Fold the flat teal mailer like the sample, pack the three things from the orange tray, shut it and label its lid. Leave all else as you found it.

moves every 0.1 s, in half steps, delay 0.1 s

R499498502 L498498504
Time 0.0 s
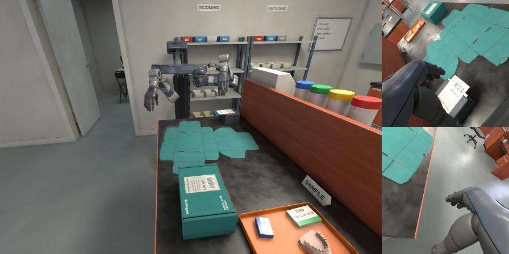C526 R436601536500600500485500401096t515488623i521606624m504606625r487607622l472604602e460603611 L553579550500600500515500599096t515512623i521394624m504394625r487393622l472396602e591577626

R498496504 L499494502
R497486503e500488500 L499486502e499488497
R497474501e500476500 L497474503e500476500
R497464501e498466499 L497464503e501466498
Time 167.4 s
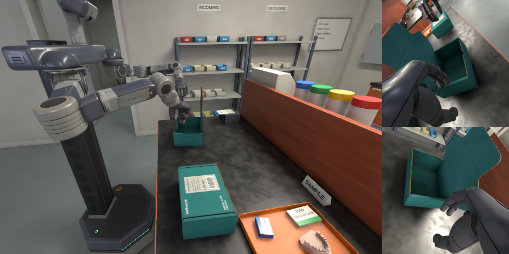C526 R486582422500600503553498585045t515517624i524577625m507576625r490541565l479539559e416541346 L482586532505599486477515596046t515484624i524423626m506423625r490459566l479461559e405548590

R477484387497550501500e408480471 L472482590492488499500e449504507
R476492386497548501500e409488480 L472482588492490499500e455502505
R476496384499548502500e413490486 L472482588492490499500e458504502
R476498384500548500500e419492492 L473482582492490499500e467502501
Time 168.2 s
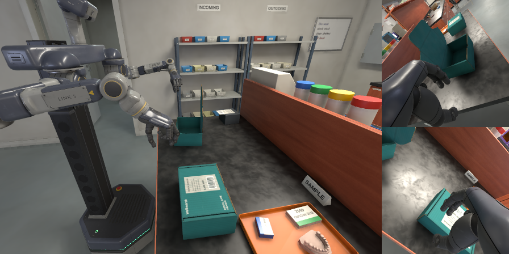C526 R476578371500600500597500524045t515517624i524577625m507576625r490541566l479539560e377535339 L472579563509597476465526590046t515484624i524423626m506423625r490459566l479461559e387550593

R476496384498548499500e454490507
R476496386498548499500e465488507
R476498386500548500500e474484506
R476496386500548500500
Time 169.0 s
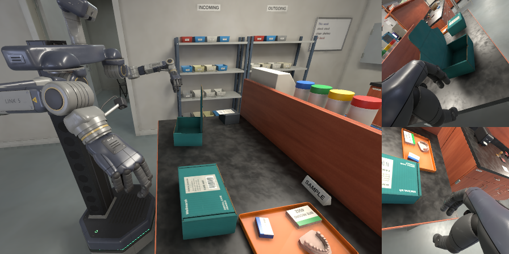C526 R466577320499600500588501452045t515517624i524577625m507576625r490541566l479539560e365530341 L472579563509597476465526590046t515484624i524423626m506423625r490459566l479461559e387550593

hold
hold
R497498501498500499500
B500499501
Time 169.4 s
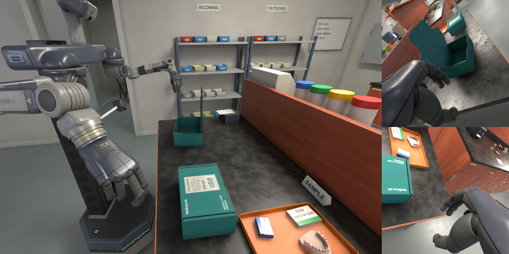C526 R465577318500600500586501449045t515517624i524577625m507576625r490541566l479539560e365530341 L472579563509597476465526590046t515484624i524423626m506423625r490459566l479461559e387550593

R497500501 B501494506
B502484517
L500498496 B504473530
B506462540
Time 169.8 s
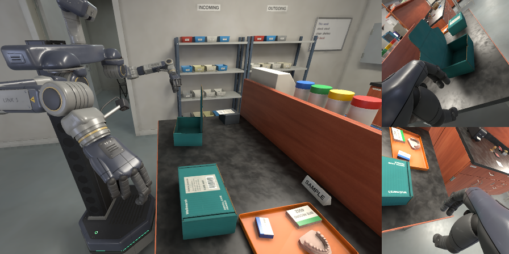C526 R469576318500600499587500450045t515517624i524577625m507576625r490541566l479539560e368529338 L470580563510597476463526589046t515484624i524423626m506423625r490459566l479461559e385550590

B507454549
B508447557
B510443562
B511440565
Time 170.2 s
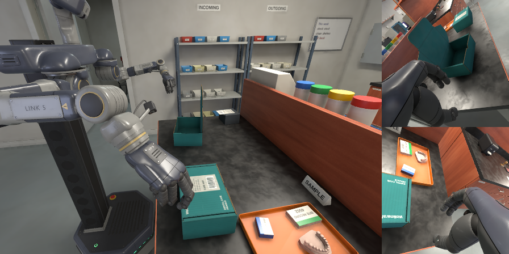C526 R493577315500600500593500464045t515517624i524577625m507576625r490541566l479539560e390530321 L458579557513597478451526583046t515484624i524423626m506423625r490459566l479461559e370550572

B511440566
B511441564
B510445560
B508451553
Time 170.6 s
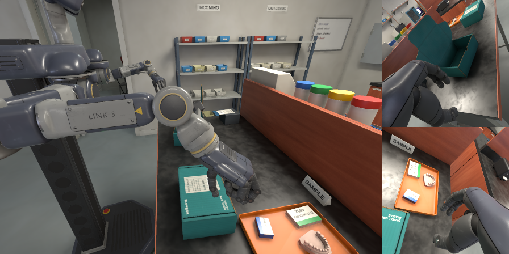C526 R526577317500600500599500483045t515517624i524577625m507576625r490541566l479539560e424529302 L444579547518597481435526571046t515484624i524423626m506423625r490459566l479461559e354550544

B506458545
B505467535
B503478525
B502489512
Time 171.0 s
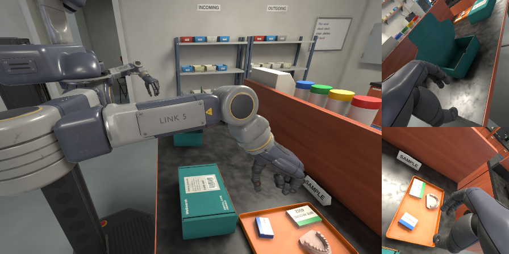C526 R550577322500600500600500498045t515517624i524577625m507576625r490541566l479539560e450529293 L435579538520597484425526561046t515484624i524423626m506423625r490459566l479461559e346550523

hold
hold
hold
hold
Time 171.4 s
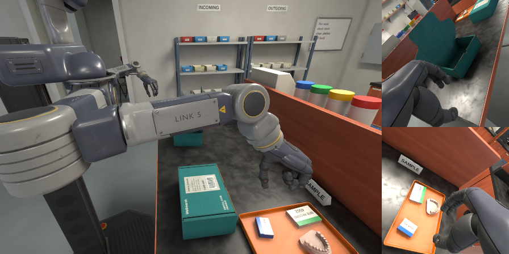C526 R553577324500600500600500500045t515517624i524577625m507576625r490541566l479539560e454529292 L434579538520597484424526560046t515484624i524423626m506423625r490459566l479461559e345550520

hold
hold
hold
hold
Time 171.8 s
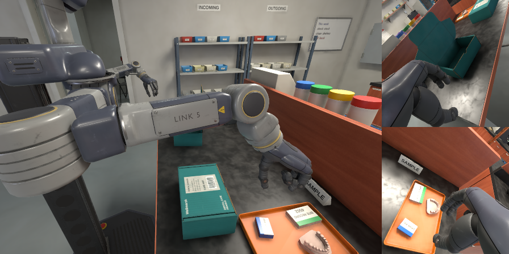C526 R553577323500600500600500500045t515517624i524577625m507576625r490541566l479539560e454529292 L434579537520597484424526560046t515484624i524423626m506423625r490459566l479461559e345550520

R497504501t500499500m500501500
R501530509500504500500t500492500i500507500m500508500
R505560519500508500500
R506574522501508498500e518530503
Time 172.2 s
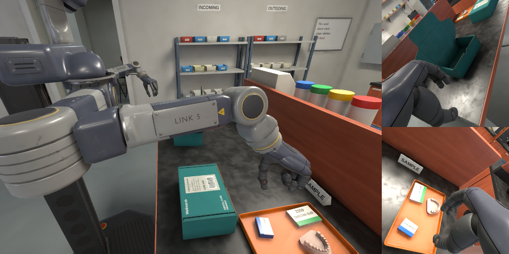C526 R553580324500600500600500498048t515515624i524579625m507578625r490541566l479539560e455531292 L434579538520597484424526560046t515484624i524423626m506423625r490459566l479461559e345550520

R505574519501508498500e517528505 Le498498499
R504574517500508500500e518534508
R505568515500508500500e517534507
R503542508
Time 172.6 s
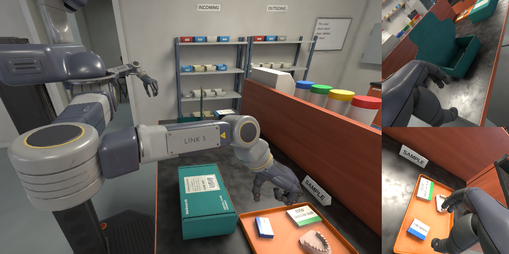C526 R555596329500600500600500492060t515510624i524584625m507584625r490541566l479539560e459538294 L434579538520597484424526560046t515484624i524423626m506423625r490459566l479461559e345549520

hold
hold
R496498498
hold
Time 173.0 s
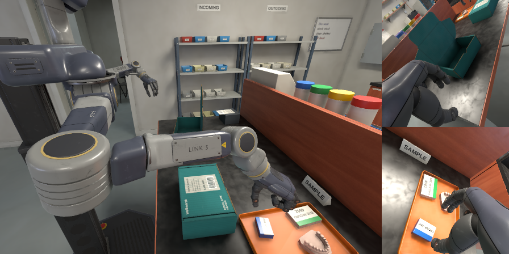C526 R555602330500600500599500490060t515509624i524584625m507584625r490541566l479539560e460541294 L434579538520597484424526560046t515484624i524423626m506423625r490459566l479461559e345550520

hold
hold
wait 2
R497528497
R496558498
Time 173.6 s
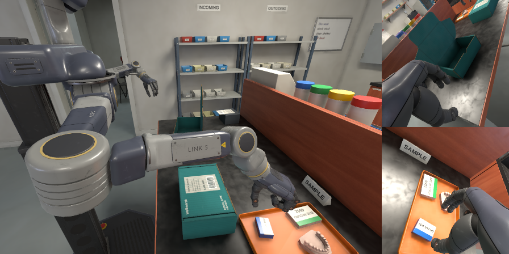C526 R555602330500600500599500490060t515509624i524584625m507584625r490541566l479539560e460541294 L434579538520597484424526560046t515484624i524423626m506423625r490459566l479461559e345550520

R498568499
R500566500e505536509
R498554499e506522507
R498540499e502520505
